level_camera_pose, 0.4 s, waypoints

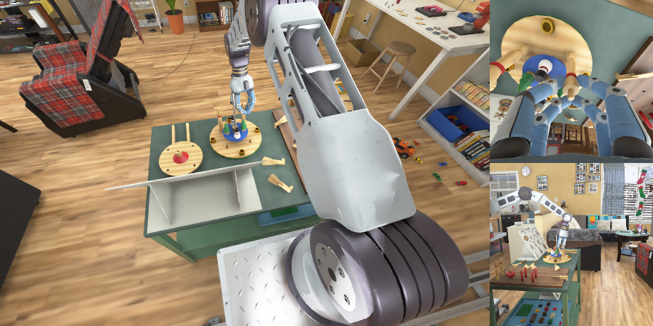R 0 567 675, 12 97 -23, 88 1 47, 14, tips 18 -15 146, 18 15 146, -18 6 146, -18 -6 146. Base. Camera 703, 0 82 57, 100 0 0
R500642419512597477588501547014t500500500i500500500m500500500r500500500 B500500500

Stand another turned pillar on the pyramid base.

R500642419512597477589500546020t500496500i500504500m500503500r500497500
